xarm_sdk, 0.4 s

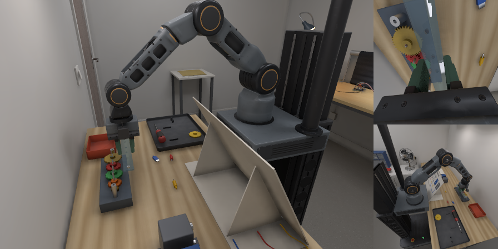R 576 58 118, -1 0 -100, -100 -1 1, 29. Base. Camera 566 717 498, -26 -86 -43, -96 29 -1
arm.set_servo_cartesian([575.6, 58.3, 117.6, 179.7, 0.2, -89.4])
arm.set_gripper_position(267)
base.move(0.0, 0.0, 0.0)

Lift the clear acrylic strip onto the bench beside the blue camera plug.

arm.set_servo_cartesian([515.5, 24.4, 78.3, 179.4, 0.1, -89.3])
arm.set_gripper_position(4)
base.move(0.1, 0.0, 0.0)
